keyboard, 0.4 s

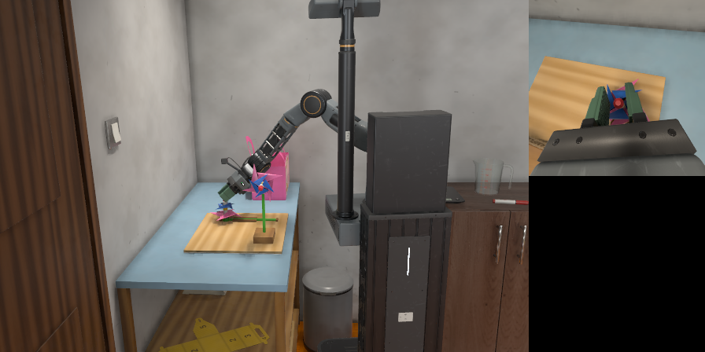R -178 583 1838, -76 62 -20, -26 -1 97, 27. Base. Camera 700, -1 27 96, 100 3 0

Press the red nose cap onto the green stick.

> d1 r1 z9
